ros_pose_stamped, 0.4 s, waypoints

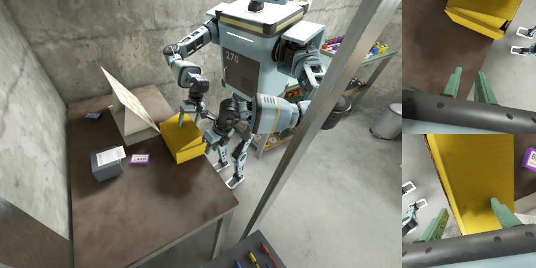R 453 34 109, 29 -5 -96, 94 -15 30, 82. L 499 274 153, 15 -19 -97, -99 -2 -15, 30. Base. Camera 841 641 719, -45 -57 -69, -80 60 2
right_pose: {position: {x: 0.4530, y: 0.0344, z: 0.1090}, orientation: {x: 0.752, y: 0.642, z: 0.098, w: 0.113}}
right_gripper: {position: 0.0820}
left_pose: {position: {x: 0.4995, y: 0.2735, z: 0.1534}, orientation: {x: 0.704, y: -0.700, z: 0.122, w: 0.017}}
left_gripper: {position: 0.0302}
base: {forward: 0.0000, left: 0.0000, turn_left: 0.000}

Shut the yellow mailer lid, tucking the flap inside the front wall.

right_pose: {position: {x: 0.4442, y: 0.0361, z: 0.0950}, orientation: {x: 0.759, y: 0.647, z: 0.046, w: 0.054}}
right_gripper: {position: 0.0900}
left_pose: {position: {x: 0.5002, y: 0.2736, z: 0.1521}, orientation: {x: 0.705, y: -0.698, z: 0.122, w: 0.016}}
left_gripper: {position: 0.0308}
base: {forward: 0.0001, left: 0.0002, turn_left: -0.001}
